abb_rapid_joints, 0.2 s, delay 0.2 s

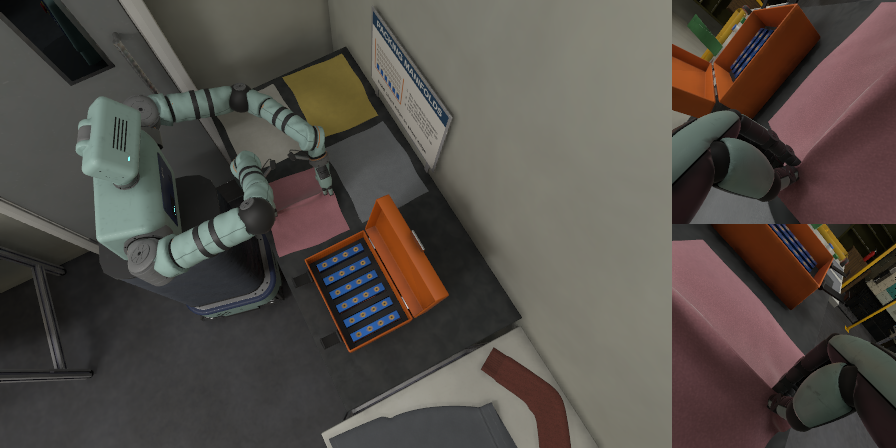R joints 114 25 -106 111 -118 112 -33, 370 -65 49, 0 0 -100, 17 -99 0, 0, tips 12 36 102, 13 48 104, 4 47 104. L joints 77 28 -58 72 107 -71 -10, 557 -33 48, 0 0 -100, -17 99 0, 0, tips 13 -40 102, 19 -47 105, 4 -45 104. Torso joints 227. Base. Camera 541 -614 1319, 2 34 -94, 97 -24 -7
T_ROB_R: MoveAbsJ [114.0,24.8,-105.7,111.3,-118.0,112.4,-32.9], vmax, fine, tool0;
T_ROB_R: g_MoveTo 0.0;
T_ROB_R: Set_thumb [12.0,36.5,101.8];
T_ROB_R: Set_index [13.5,47.5,104.4];
T_ROB_R: Set_middle [3.9,47.3,103.7];
T_ROB_L: MoveAbsJ [76.6,27.7,-57.7,71.5,107.1,-71.5,-10.1], vmax, fine, tool0;
T_ROB_L: g_MoveTo 0.0;
T_ROB_L: Set_thumb [12.5,-40.5,101.6];
T_ROB_L: Set_index [18.8,-47.3,105.3];
T_ROB_L: Set_middle [3.8,-45.2,104.3];
Set_torso [226.8];
Set_base [0.0,0.0,0.0];

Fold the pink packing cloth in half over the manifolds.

T_ROB_R: MoveAbsJ [117.1,26.5,-104.4,112.4,-115.8,113.9,-34.8], vmax, fine, tool0;
T_ROB_R: Set_thumb [15.7,56.6,91.4];
T_ROB_R: Set_index [16.5,30.5,96.4];
T_ROB_R: Set_middle [4.2,41.1,100.8];
T_ROB_L: MoveAbsJ [78.8,28.8,-57.1,72.7,109.2,-73.7,-7.8], vmax, fine, tool0;
T_ROB_L: Set_thumb [16.2,-60.1,90.5];
T_ROB_L: Set_index [16.3,-28.6,96.3];
T_ROB_L: Set_middle [4.2,-37.4,100.3];
Set_base [0.0,0.2,0.0];
